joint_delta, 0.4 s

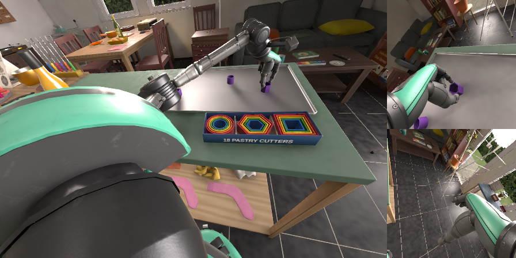R joints 132 56 -69 96 -91 108 -141, 462 -259 366, -1 0 -100, 100 0 -1, 96, tips 15 -12 123, 21 106 124, 4 106 125, -13 107 122, -28 104 102. L joints 68 57 -41 85 58 -74 21, 629 378 44, -1 -1 -100, -100 -7 1, 19, tips 15 -23 124, 15 -72 125, 6 -44 74, -10 -40 66, -22 -39 60. Torso joints 208. Base. Head 57 40. Camera 119 71 354, 30 64 -70, 83 -54 -14

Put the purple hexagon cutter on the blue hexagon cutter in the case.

L495500499499499506500482t500493499i500507499m500500499r500500498l501500498 B500500500 E499500
